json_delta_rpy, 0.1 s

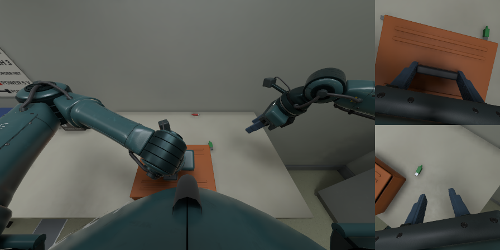R 425 -239 168, 29 30 -91, 73 -68 1, 46. L 298 40 117, 36 1 -93, 0 -100 -1, 80. Base. Head 0 46. Camera 110 0 495, 70 0 -72, 0 -100 0

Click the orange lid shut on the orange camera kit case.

{"left": {"position": {"x": 0.2, "y": 0.0, "z": -2.7}, "grip": 0.62}}
